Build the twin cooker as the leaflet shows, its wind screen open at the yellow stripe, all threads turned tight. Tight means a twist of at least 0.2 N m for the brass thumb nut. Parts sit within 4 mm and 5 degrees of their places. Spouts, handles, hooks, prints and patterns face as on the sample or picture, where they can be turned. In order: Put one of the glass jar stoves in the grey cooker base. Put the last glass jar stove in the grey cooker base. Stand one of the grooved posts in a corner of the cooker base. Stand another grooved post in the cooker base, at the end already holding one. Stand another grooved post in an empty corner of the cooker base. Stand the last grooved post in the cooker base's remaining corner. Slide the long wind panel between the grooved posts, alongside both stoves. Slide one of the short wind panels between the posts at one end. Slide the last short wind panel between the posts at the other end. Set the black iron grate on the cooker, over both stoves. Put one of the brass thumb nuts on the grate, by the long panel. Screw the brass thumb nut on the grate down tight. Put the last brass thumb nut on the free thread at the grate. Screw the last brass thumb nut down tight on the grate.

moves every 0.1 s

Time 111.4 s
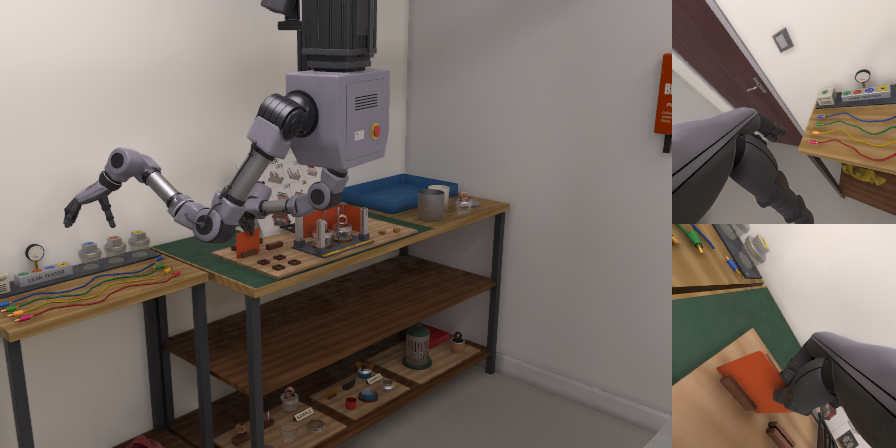C517 R415705903517592535422491562000t515539624i521550626m505550624r489540562l473538556e489649823 L321650745491599509600509502096t515512623i526395624m505394625r484394622l460398603e416643712

R500499500l500500498
R500495500r500500497l500500498
R500489500
R500483500r500501497l500501498
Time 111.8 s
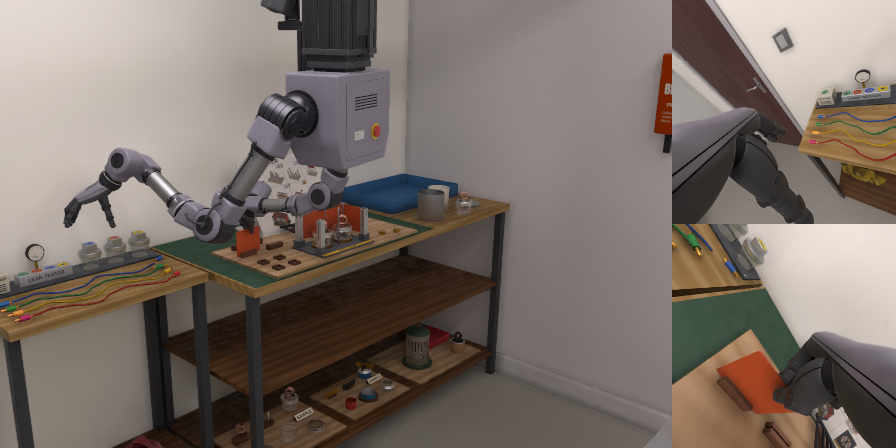C517 R415702903517592535422490562000t515538624i521550626m505550624r489540559l473538554e489649823 L321650745491599509600509502096t515512623i526395624m505394625r484394622l460398603e416643712

R501478500
R505473501499496500500
R510471502499491500500t504528487i499484493r500501499l500501498
R517473504500486500500
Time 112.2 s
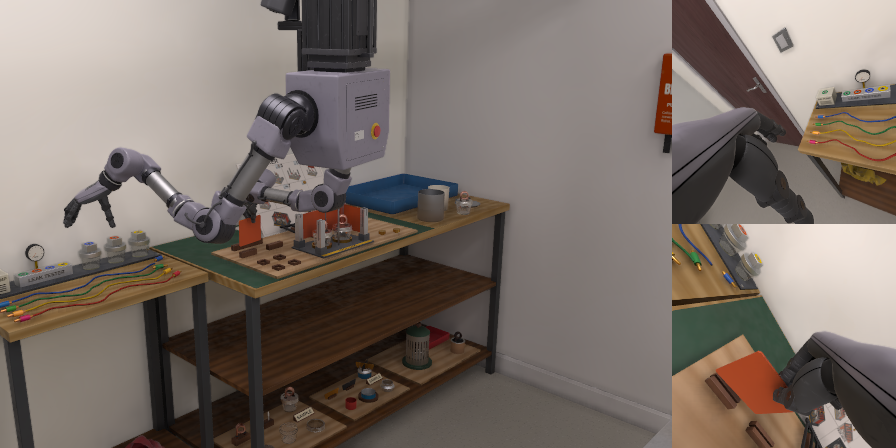C517 R418691903514592536417491556000t515538624i521550626m505550624r488542557l472539552e492650822 L321650745491599509600509502096t515512623i526395624m505394625r484394622l460398603e415643712

R521477504500482500500
R523480504500480500500
R522481504500481500500
R522480504500481500500
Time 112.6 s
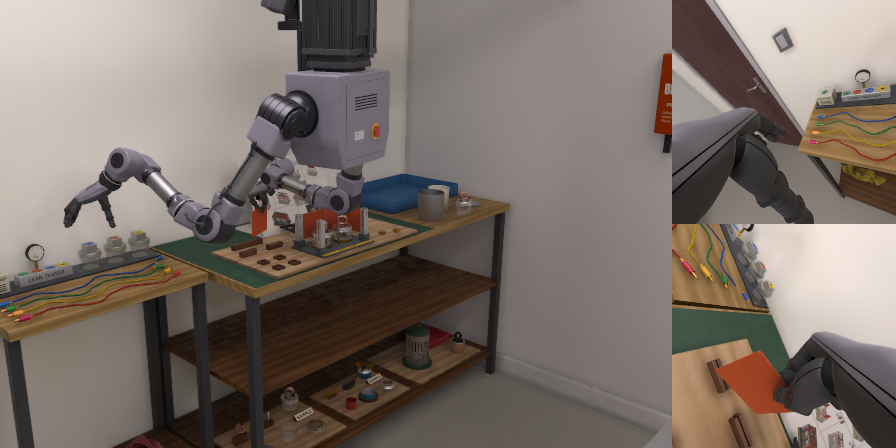C517 R427682905503592539405490530000t515539624i521550626m505550624r488542556l472540551e505653826 L321650745491599509600509502096t515512623i526395624m505394625r484394622l460398603e415643712

R522480505500481500500
R522480505499480500500
R523481505499480499500
R524482506499481499500
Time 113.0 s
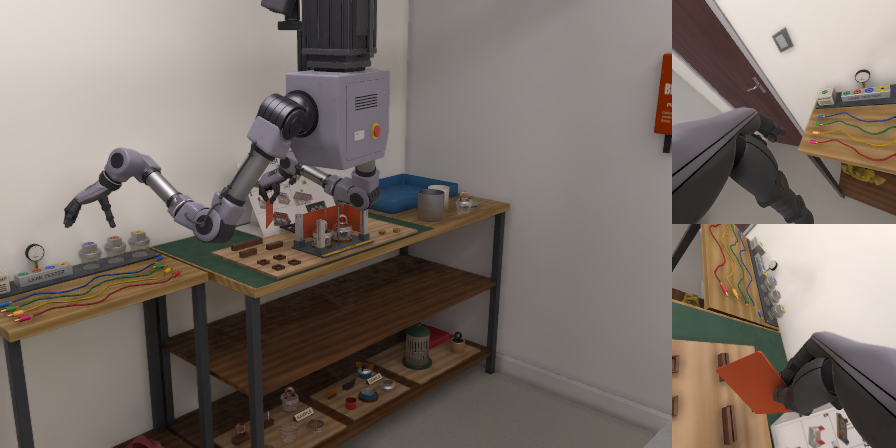C517 R436674907492592539400491502000t515539624i521550626m505550624r488542556l472540551e522652839 L321650745491599509600508502096t515512623i526395624m505394625r484394622l460398603e415643712

R523484506499482500500m500490495r500501499l500501500
R524485506499481500500
R525487506500481500500
R527490507500481500500
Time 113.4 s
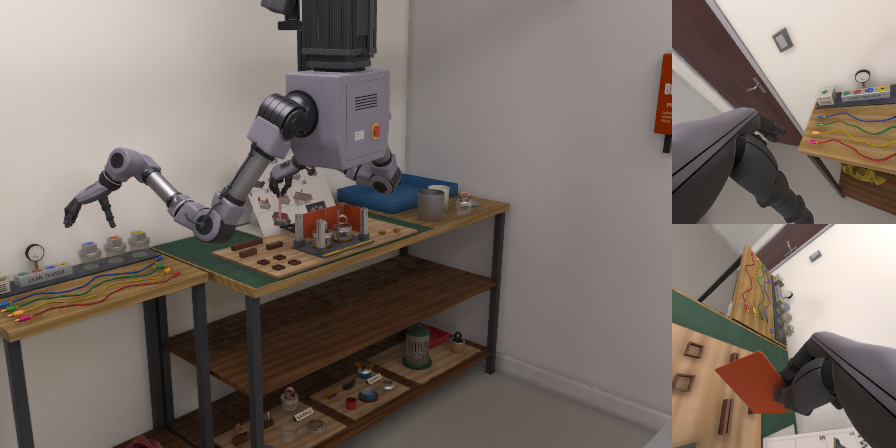C517 R445668908482592535404492474000t515539624i521550626m505550625r488543555l472541551e541641855 L321650745491599509600508502096t515512623i526395624m505394625r484394622l460398603e415643712

R529495508499481500500
R530498509499481500500
R530499509499481500500
R530500509499481500500
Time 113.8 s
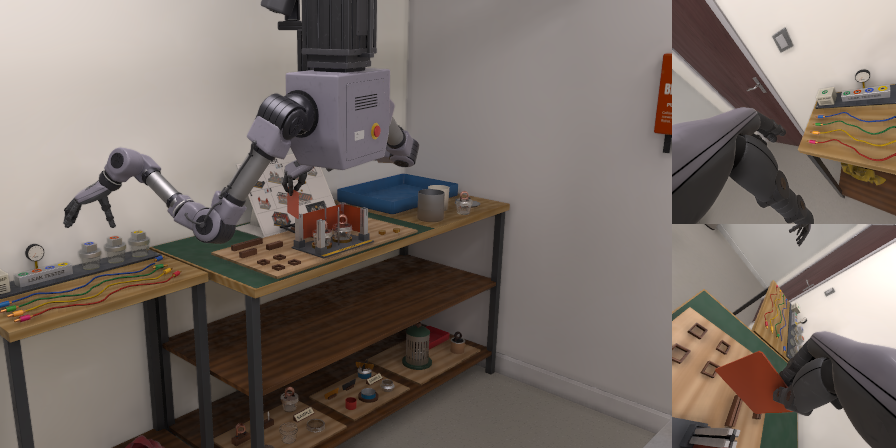C517 R457667910473592528415492447000t515539624i521550626m505550625r488543555l472541551e558621870 L321650745491599509600509502096t515512623i526395624m505394625r484394622l460398603e415643712

R530501509499481500500
R529504509499482500500
R527506508499482500500
R521507506500486500500
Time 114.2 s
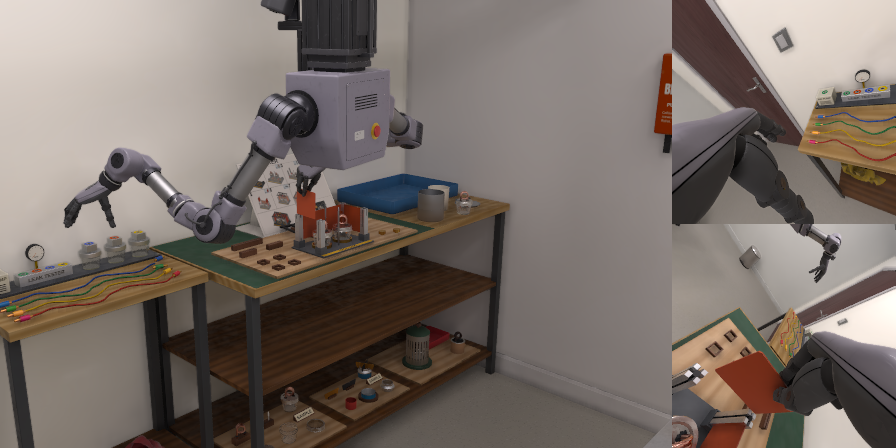C517 R469669913467592520432491427000t515539624i521550626m505550625r488543555l472541551e563607877 L321650745491599509600509502096t515512623i526395624m505394625r484394622l460398603e415643712

R514506504500490500500
R507503502500494500500
R502501501
hold
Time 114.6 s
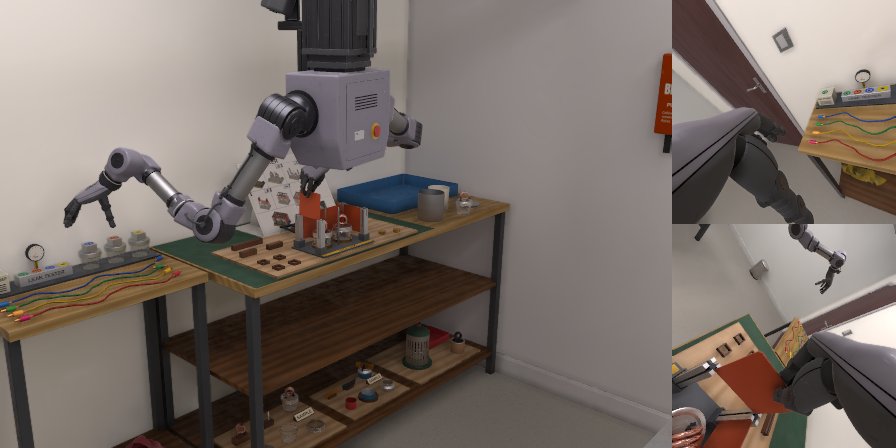C517 R471670913465592518438491422000t515539624i521550626m505550625r488543555l472541551e562607877 L321650745491599509600509502096t515512623i526395624m505394625r484394622l460398603e416643712

hold
hold
hold
R501497499501501500500
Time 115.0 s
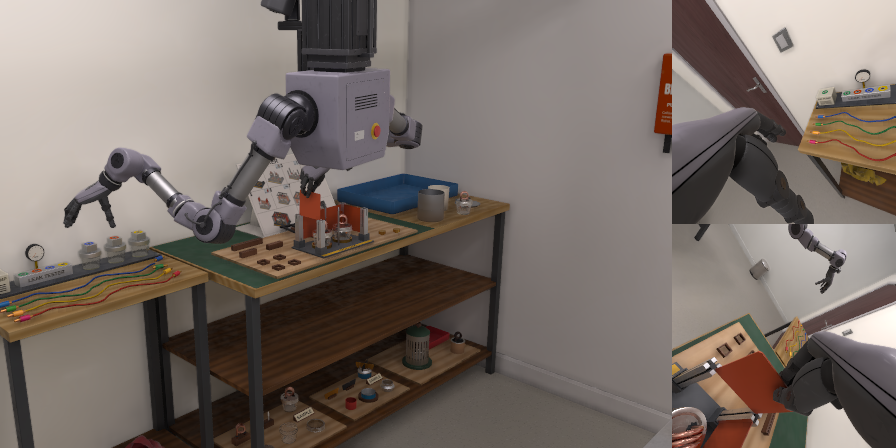C517 R471670913465592518437491423000t515539624i521550626m505550625r488543555l472541551e562607877 L321650745491599509600509502096t515512623i526395624m505394625r484394622l460398603e416643712

R501495498503501501500
R502494498504501502500
R501496497503501502500
R501500498502501501500
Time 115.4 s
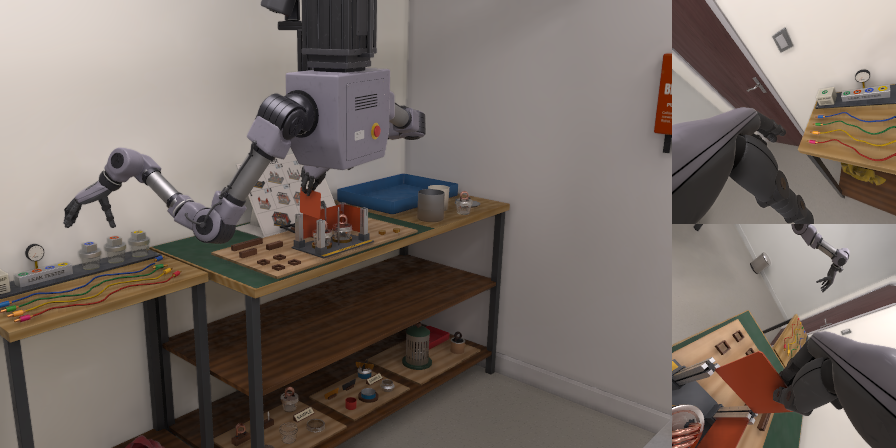C517 R472668912464590523436494423000t515539624i521550626m505550625r488543555l472541551e565599879 L321650745491599509600509502096t515512623i526395624m505394625r484394622l460398603e416643712

R500503499
R500504500
R500504500
R501503499
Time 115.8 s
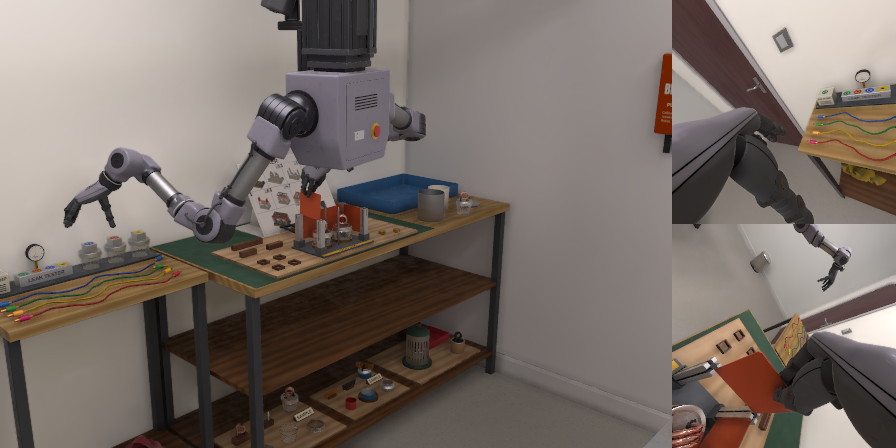C517 R472670912463590523436494423000t515539624i521550626m505550625r488543555l472541551e565600878 L321650745491599509600509502096t515512623i526395624m505394625r484394622l460398603e416643712

R502502498
R502502499
R500503500
R499504500
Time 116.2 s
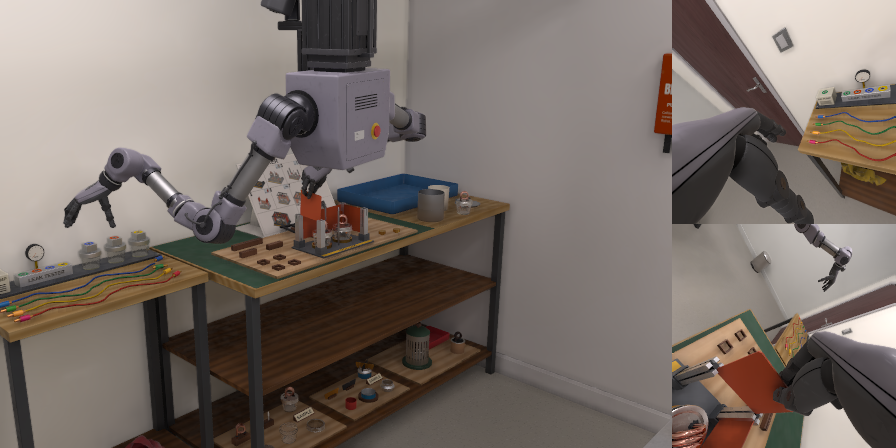C517 R472671912463590523436494423000t515539624i521550626m505550625r488543555l472541551e566600878 L321650745491599509600509502096t515512623i526395624m505394625r484394622l460398603e416643712

R499505500499500499500
R498506502498500498500
R497506504497500498500
R497506504497500497500
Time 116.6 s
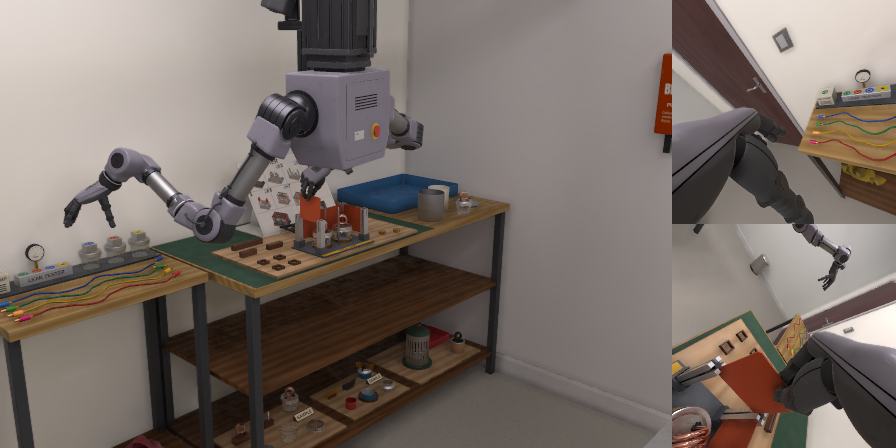C517 R471673913466592520436493423000t515539624i521550626m505550625r488543555l472541551e563608876 L321650745491599509600509502096t515512623i526395624m505394625r484394622l460398603e416643712

R497505503498500497500
hold
hold
hold
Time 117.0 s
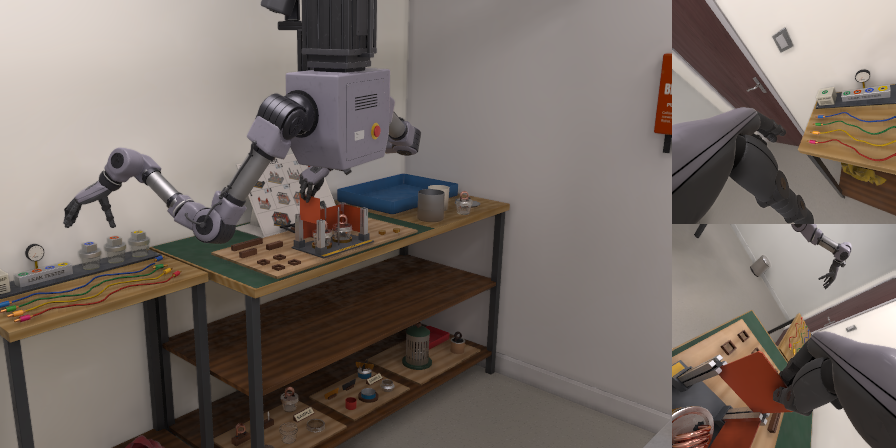C517 R471674913468593519436493424000t515539624i521550626m505550625r488543555l472541551e560612875 L321650745491599509600509502096t515512623i526395624m505394625r484394622l460398603e416643712

R500500500
R500501500
R500505500
R499510500
R499518499500500499500
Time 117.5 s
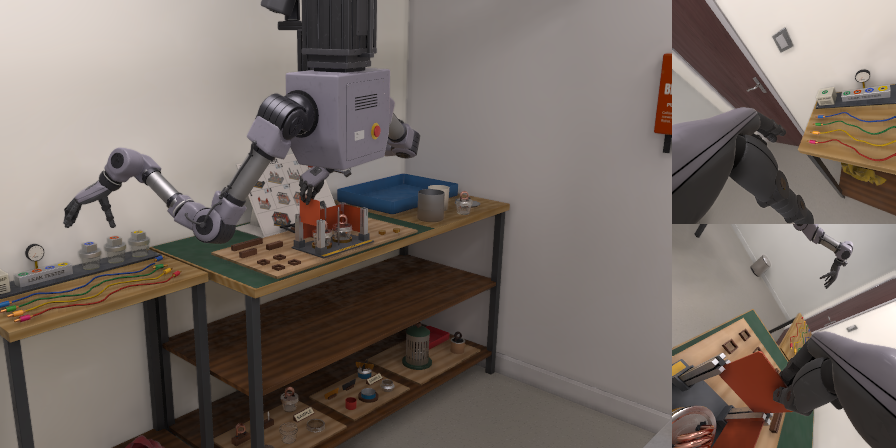C517 R471677913468593519436493423000t515539624i521550626m505550625r488543555l472541551e559614874 L321650745491599509600509502096t515512623i526395624m505394625r484394622l460398603e416643712

R499525500501500499500
R500530499
R500530500
R500527500
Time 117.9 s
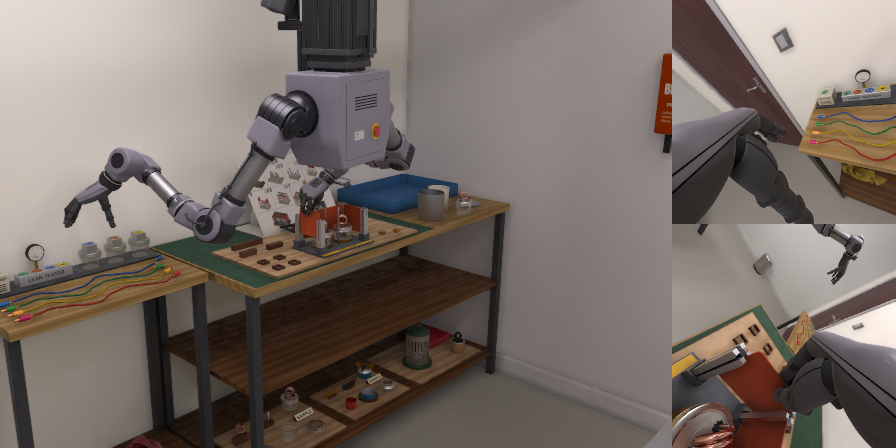C517 R471690913468593519436494423000t515539624i521550626m505550625r488543555l472541551e554624869 L321650745491599509600509502096t515512623i526395624m505394625r484394622l460398603e416643712

R500522500t505528487i499483492m500491495
R500516500
R500510500
R500505500
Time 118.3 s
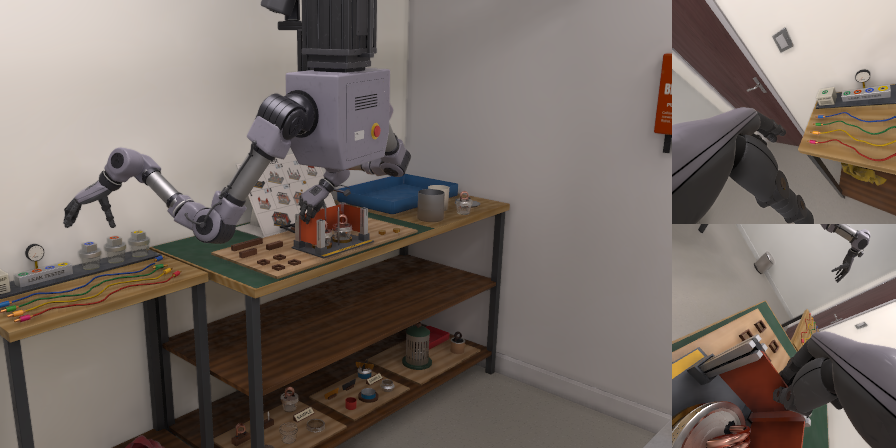C517 R471696913468593520436494423000t515539624i521550626m505550625r488543555l472541551e550629867 L321650745491599509600509502096t515512623i526395624m505394625r484394622l460398603e416643712

hold
hold
R500502500t503515495i499491497m500495498
Rt501500500i500499500m500499500
Rt500499500i500501500m500501500
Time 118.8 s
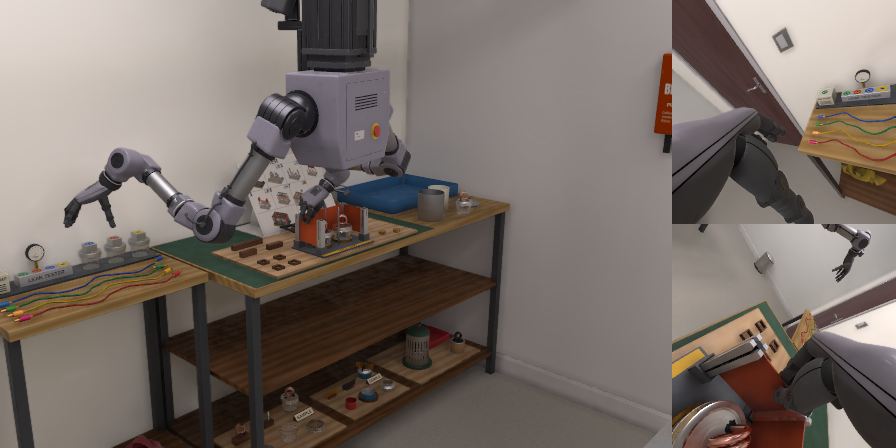C517 R471696913468593520436494423000t515537624i521550626m505550625r488543555l472541551e550629867 L321650745491599509600509502096t515512623i526395624m505394625r484394622l460398603e416643712

R500503500
Rt500500499i500504501m500501500
Ri500503500m500502500
Rt500497500i501509501m500505500r500500501
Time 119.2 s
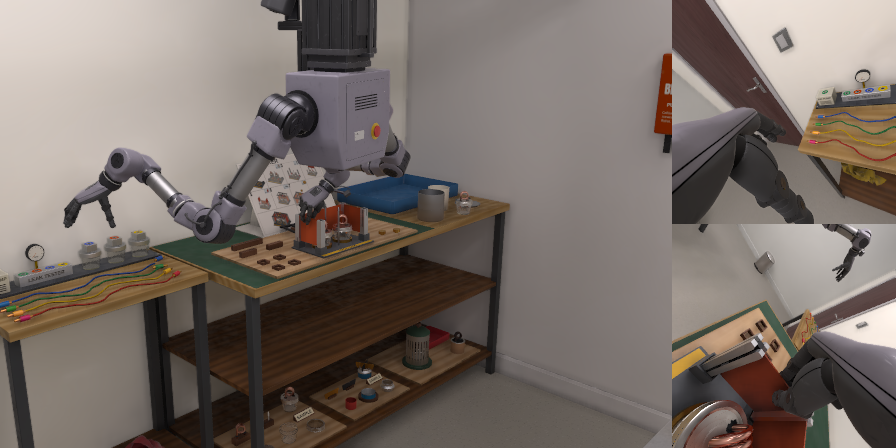C517 R471697913468593520436494423001t515535624i521551626m505552625r488543555l472541551e550629866 L321650745491599509600509502096t515512623i526395624m505394625r484394622l460398603e416643712

Rt500492500i501515498m500510500r500498505l500498504
Rt500491500i502519498m500510500r500499505l500499504
Rt500496500i501512499r500499505l500499505
Rt500501500i500501500r500499505l500499504
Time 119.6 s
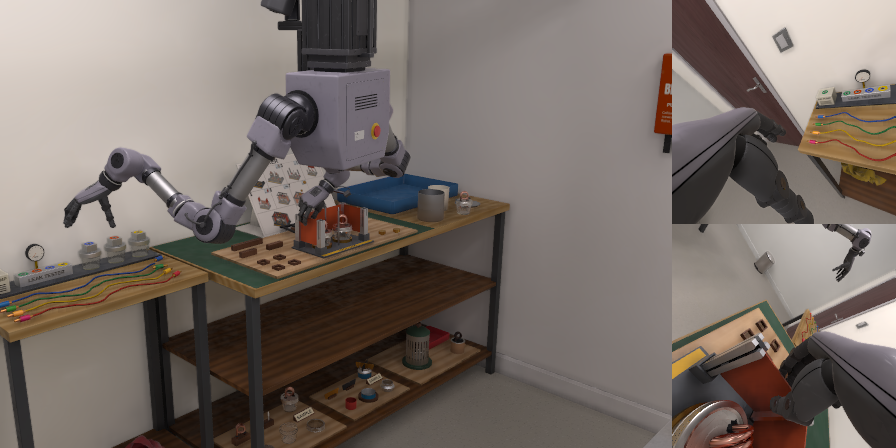C517 R471697913468593520436494423023t515527624i522568625m505562625r488542561l473539555e550629866 L321650745491599509600509502096t515512623i526395624m505394625r484394622l460398603e416643712

Rr500499505l500499503
Rr500499503l500499502
Rt500501500r500499502
hold
R500499500t500498500i500502500m500503500l500500501
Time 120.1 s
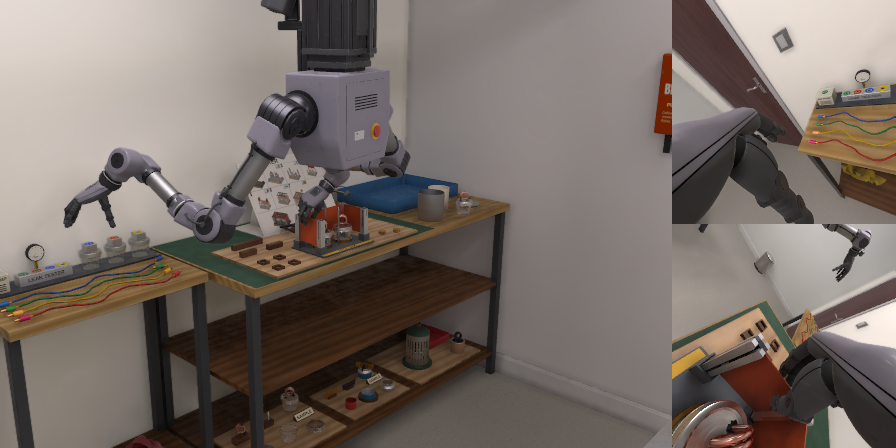C517 R471697913468593520436494423019t515530624i522564625m505563625r489540566l473538559e550629866 L321650745491599509600509502096t515512623i526395624m505394625r484394622l460398603e416643712

R500496500t500494500i501506500m500507500
R500491499t500491500i501509500m500509500
R500482500499501500500t500489500i501510500m500510500
R500474502499502499500t500489500i501510500m500511500
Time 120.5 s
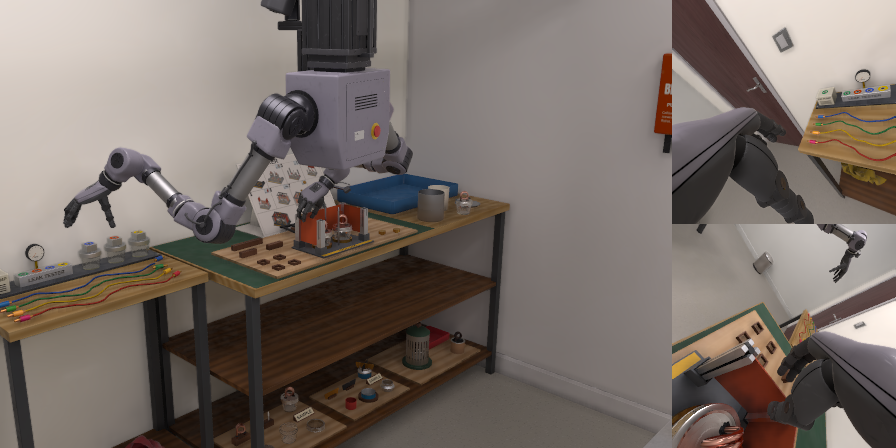C517 R471691913469593519435494424040t515519624i523575625m505575625r489540566l473538560e552627868 L321650745491599509600509502096t515512623i526395624m505394625r484394622l460398603e416643712

R500475506498506497500t500489500i501510500m500511500
R501481509496511495500t500489500i501511500m500511500
R501486512494515494500t500491500i501509500m500508500
R500491513494515494500
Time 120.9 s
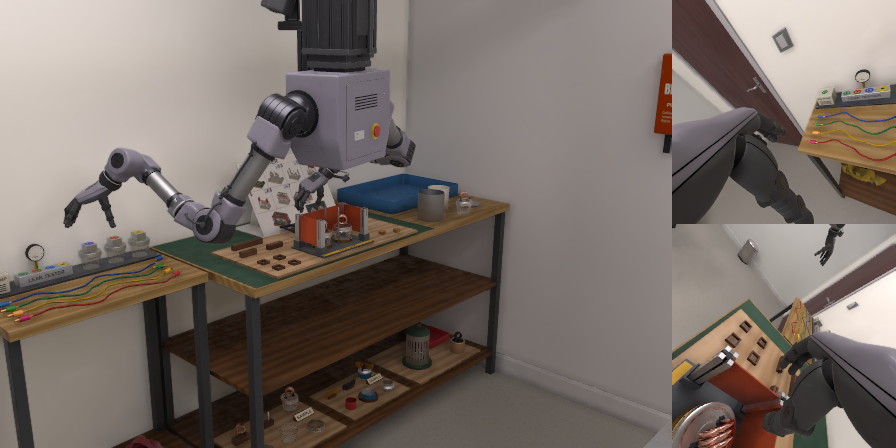C517 R471684917479596518423495437066t515507624i524587625m505587625r489540566l473538560e555622871 L321650745491599509600509502096t515512623i526395624m505394625r484394622l460398603e415643712

R500494513494515494500
R500495512493516493500
R501494513493516494500
R501494513493516494500
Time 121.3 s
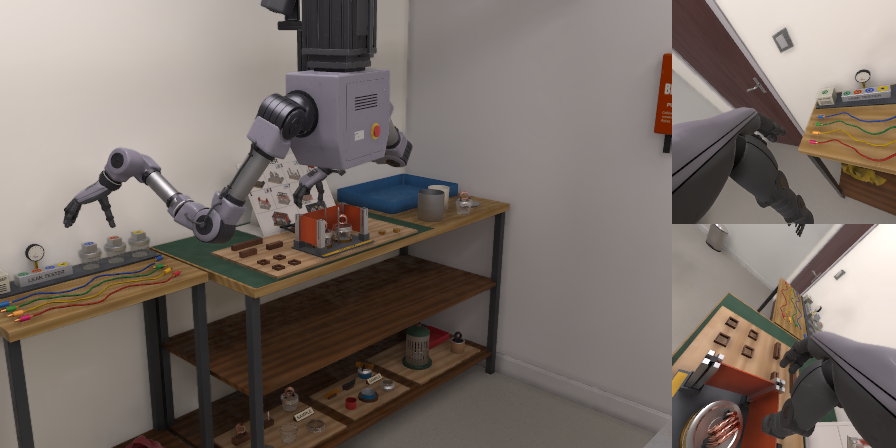C517 R472681922491599511410497456068t515505624i524588625m505588625r489540566l473538560e552622872 L321650745491599509600509502096t515512623i526395624m505394625r484394622l460398603e416643712

R501494514493515495500
R501495513493515495500
R501496511494513496500
R501497509495510497500
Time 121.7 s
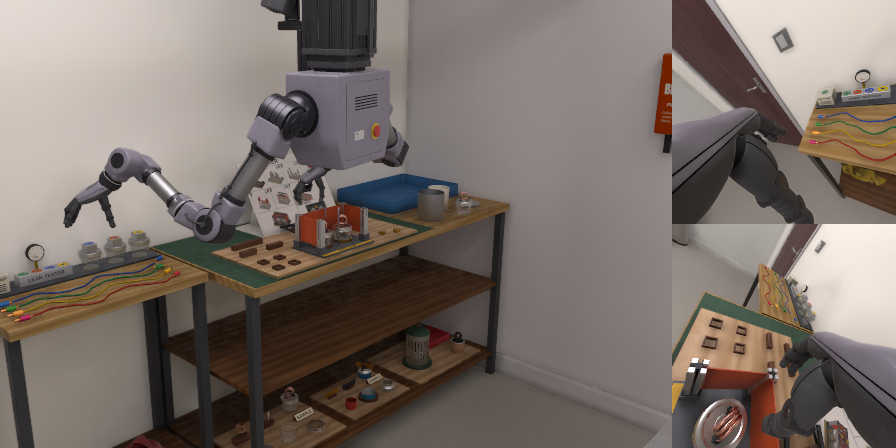C517 R473679927499600502403499476068t515505624i524588625m505588625r489540566l473538560e549622874 L321650745491599509600509502096t515512623i526395624m505394625r484394622l460398603e416643712

R500498505497506498500
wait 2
R500500500
hold
B499496502
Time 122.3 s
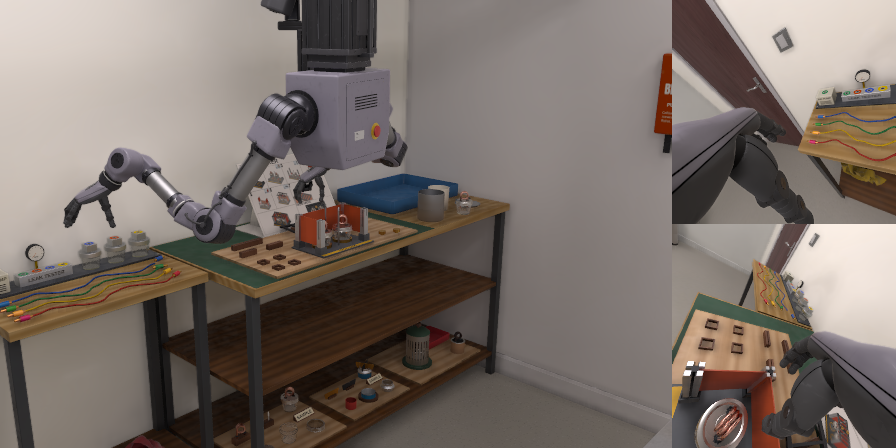C517 R473679928500600500402500479068t515505624i524588625m505588625r489540566l473538560e547622874 L321650745491599509600509502096t515512623i526395624m505394625r484394622l460398603e416643712

B496489506
B493479511
B490470516
B488462520
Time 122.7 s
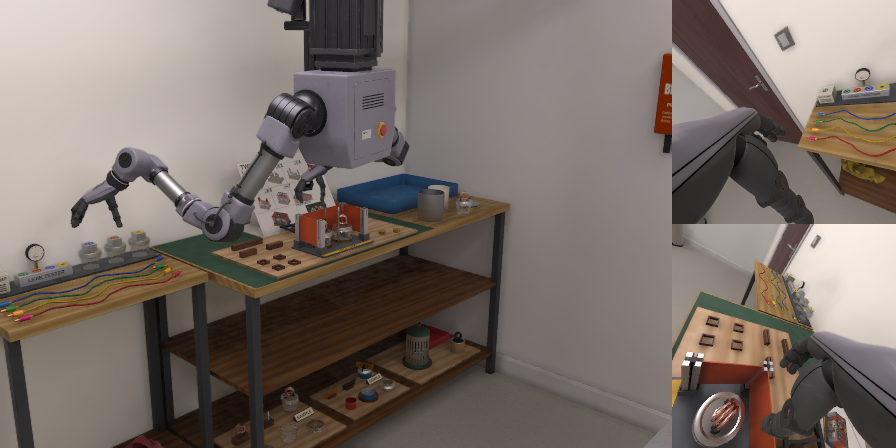C517 R474679932500600500403500476068t515505624i524588625m505588625r489540566l473538560e550622881 L328650745491599508600509504096t515512623i526395624m505394625r484394622l460398603e423643714

B486456524
B484450528
B483444531
B481438533
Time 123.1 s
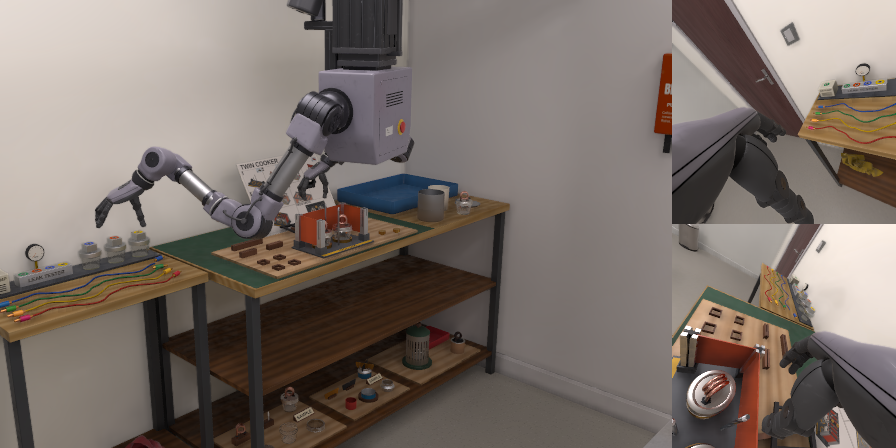C517 R477679944500600500405500468068t515505624i524588625m505588625r489540566l473538560e557622898 L346650745490599508599509512096t515512623i526395624m505394625r484394622l460398603e443643723

B480435535
B480433536
B479431538
B479432537
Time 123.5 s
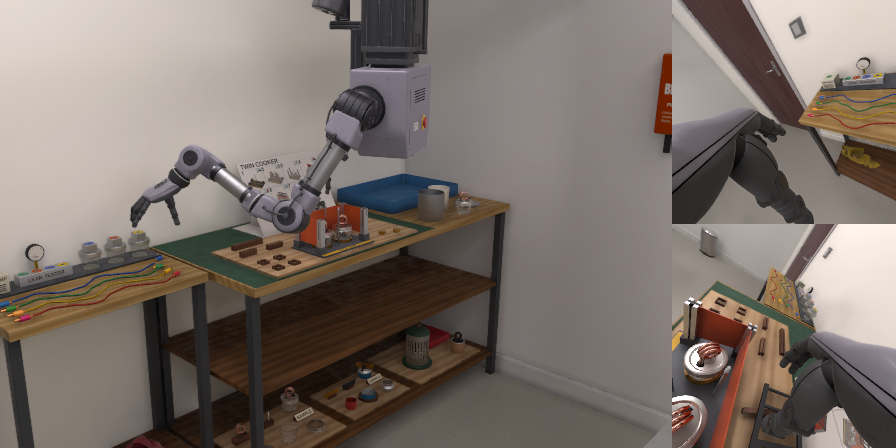C517 R479679960500600500409500459068t515505624i524588625m505588625r489540566l473538560e564622923 L370650749490599507597509523096t515512623i526395624m505394625r484394622l460398603e470643736

B480434536
B481436535
B482440533
B483445530
